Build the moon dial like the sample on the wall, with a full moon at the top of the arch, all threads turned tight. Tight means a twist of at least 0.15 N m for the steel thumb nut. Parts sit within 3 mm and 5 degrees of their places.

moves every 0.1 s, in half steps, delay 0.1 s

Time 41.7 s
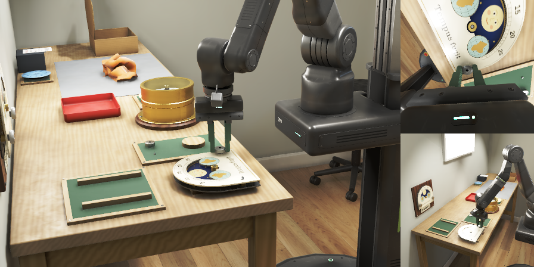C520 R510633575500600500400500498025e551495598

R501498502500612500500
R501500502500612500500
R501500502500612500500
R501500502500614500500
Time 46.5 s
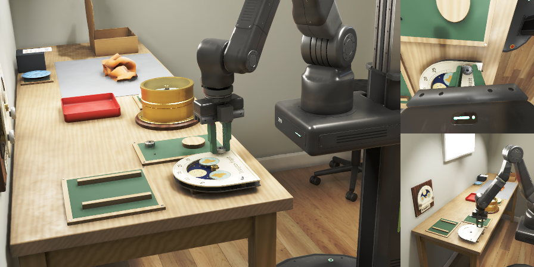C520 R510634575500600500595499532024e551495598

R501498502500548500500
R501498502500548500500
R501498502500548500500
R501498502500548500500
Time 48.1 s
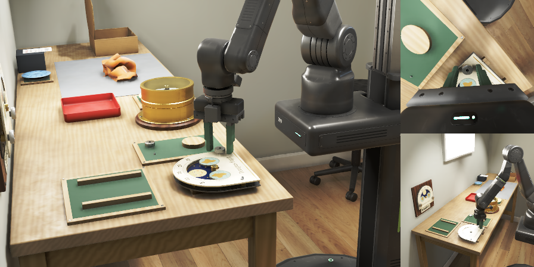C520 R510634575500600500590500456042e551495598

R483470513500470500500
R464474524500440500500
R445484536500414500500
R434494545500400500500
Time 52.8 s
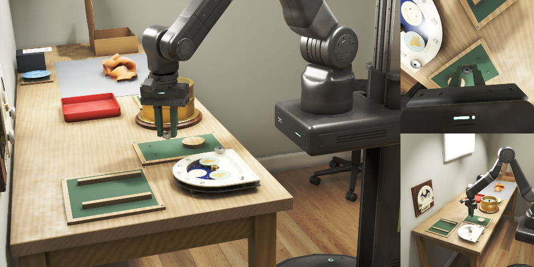C520 R480627585500600501401500516024e537498606

R563500424499396498500
R563500424497394499500
R564498426498394501500
R566498426500394500500
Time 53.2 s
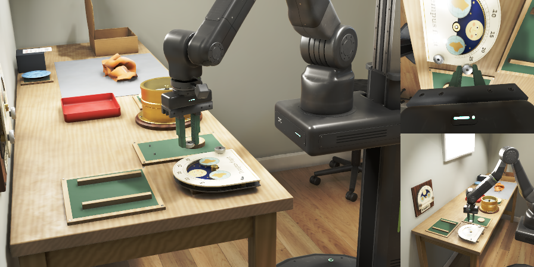C520 R492627571500600501413500450024e545497598

R566498426499394498500
R564498426499396498500
R562500427498396501500
R562504427498394501500
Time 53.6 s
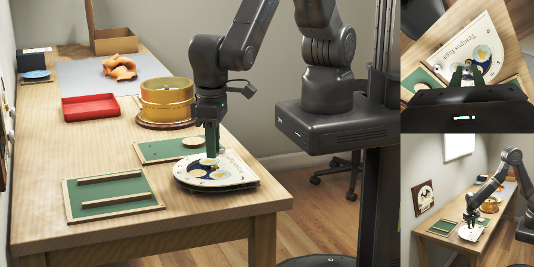C520 R507627552500600501483501401024e553498591

R554508439499394498500
R542510454499398498500
R527508470499418498500
R517508483500440500500
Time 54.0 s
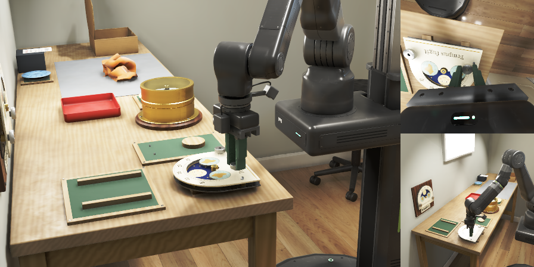C520 R519629539500600500557500418024e559500584

R508504493498468501500
R504500499498488501500
hold
hold
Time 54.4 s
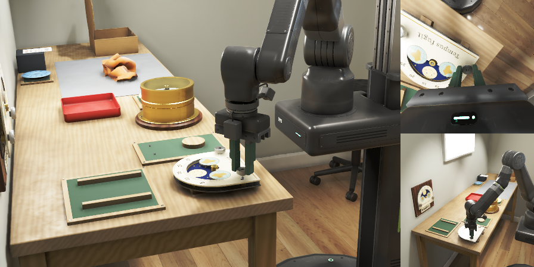C520 R521630536500600500578500437024e560501582

hold
R499500503
R499502503
R499504503
R501506502
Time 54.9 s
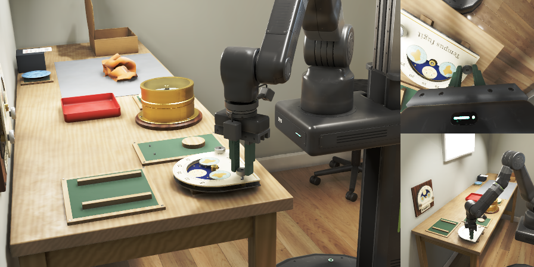C520 R521631536500600500578500438024e560501582

R501508502
R501506502
R501498502
hold
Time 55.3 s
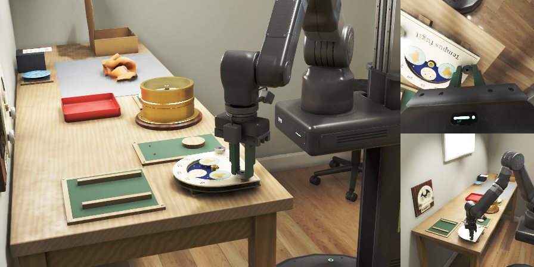C520 R521632536500600500578500438024e560502581

hold
hold
hold
hold
hold
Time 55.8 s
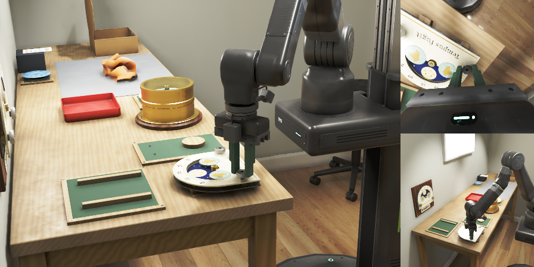C520 R521632536500600500578500438024e560502581

hold
R501502502
R501504502
R501504502
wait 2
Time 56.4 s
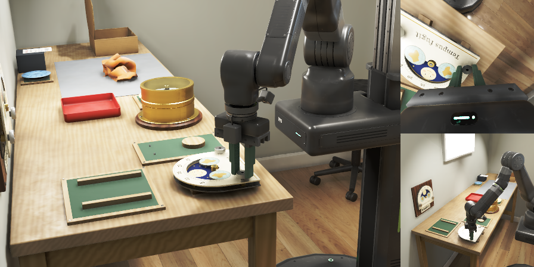C520 R521632536500600500578500438024e560502581

R501502502500546500500
R501502502500592500500
R501502502500612500500
R501502502500614500500
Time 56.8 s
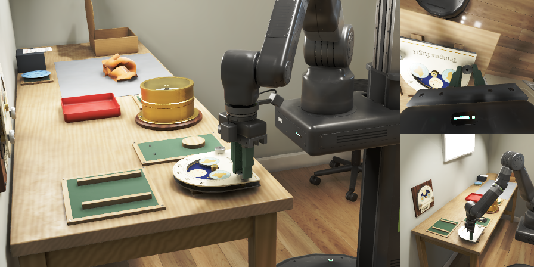C520 R521632536500600500545500411024e560502581

R501502502500614500500
R501502502500614500500
R501502502500614500500
R501502502500614500500
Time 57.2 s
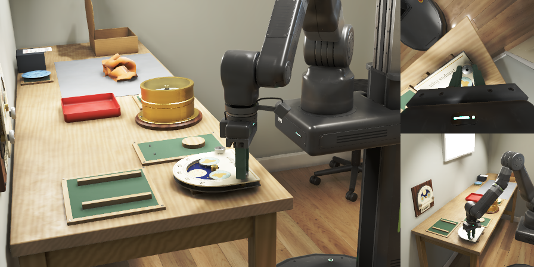C520 R521632536500600500464500407024e560502581

R501502502500614500500
R501502502498614501500
R501502502498614501500
R501502502500614500500
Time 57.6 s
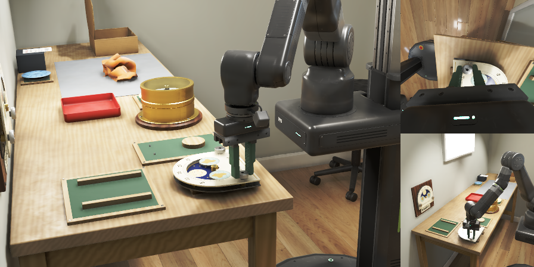C520 R521632536500600500411500454024e560502581

R501502502500614500500
R501502502500614500500
R501502502500614500500
R501502502500614500500
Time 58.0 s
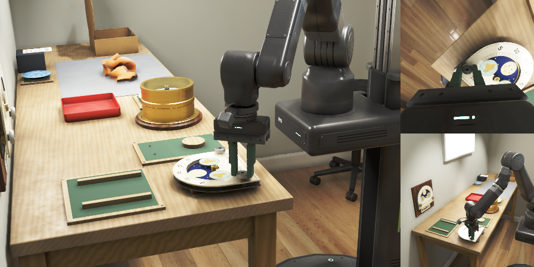C520 R521632536500600500410500544024e560502581

R501502502500614500500
R501502502500614500500
R501502502500614500500
R501502502500614500500
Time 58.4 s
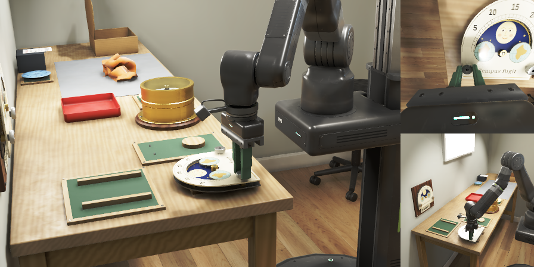C520 R521632536500600500472500596024e559502581

R501502502500614500500
R501502502500612500500
R501502502500612500500
R501502502500614500500
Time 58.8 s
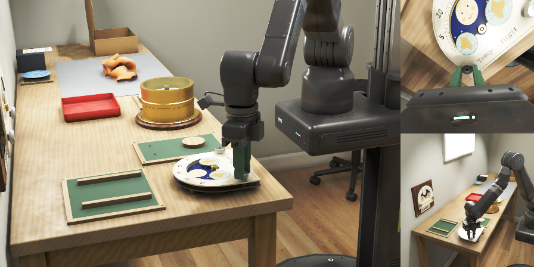C520 R521632536500600500552500586024e559502581

R501502502500614500500
R501502502500614500500
R501502502500614500500
R501502502500606500510
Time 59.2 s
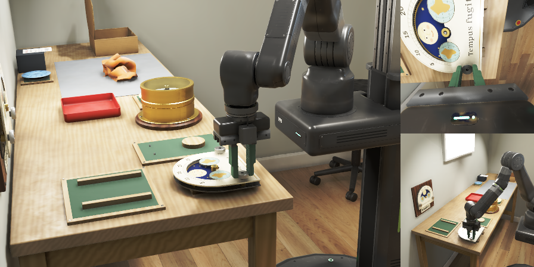C520 R521633536500600500598500519024e559502581

R501502502500568500509
R501502502500526500500
hold
hold
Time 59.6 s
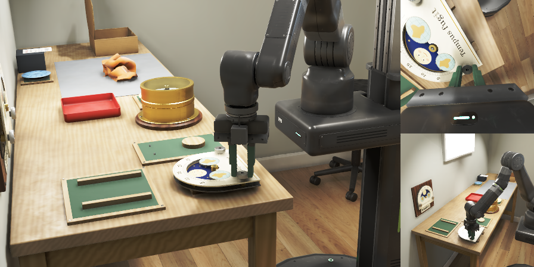C520 R521633536500600500598500479033e559502581

hold
R501498502500494500500
R501498502500454500500
R501498502500412500500
